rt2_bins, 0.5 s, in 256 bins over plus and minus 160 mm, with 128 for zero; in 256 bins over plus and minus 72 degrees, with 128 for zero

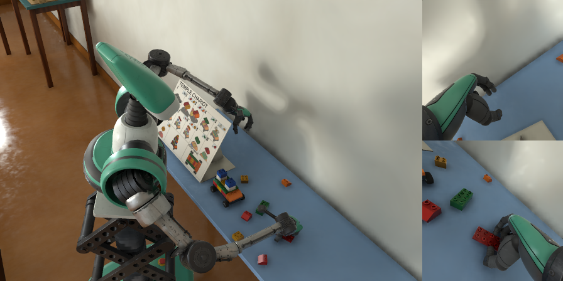R 565 -108 -4, -12 9 -99, 65 76 -1, 17, tips 17 23 107, 18 66 108, 7 44 63, -10 40 57, -21 40 52. L 458 359 152, 0 0 -100, -87 -49 0, 42, tips 15 -18 124, 24 -75 125, 6 -75 125, -10 -40 66, -21 -39 59. Base. Camera 190 -1113 1285, 7 78 -63, 100 -7 3

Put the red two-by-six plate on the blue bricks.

0 116 143 171 128 128 125 214 128 125 129 128 130 129 128 128 130 128 129 129 127 128 129 128 128 128 128 128 128 144 128 128 128 128 128 128 128 128 128 128 128 128 128 128 128 128 128 128
